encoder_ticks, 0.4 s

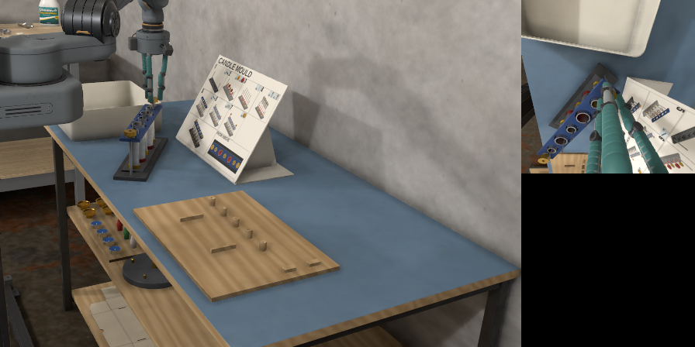R joints -16 -37 69 47 -20 75 -110, 512 449 151, -1 1 -100, 63 78 0, 30. Torso joints 872. Base. Camera -222 -1429 693, 48 80 -37, 86 -50 5
1862,1631,2836,2583,1816,2902,801,30,872,0,0,2048

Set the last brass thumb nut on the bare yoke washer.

1855,1639,2831,2593,1818,2897,299,22,870,0,0,2048
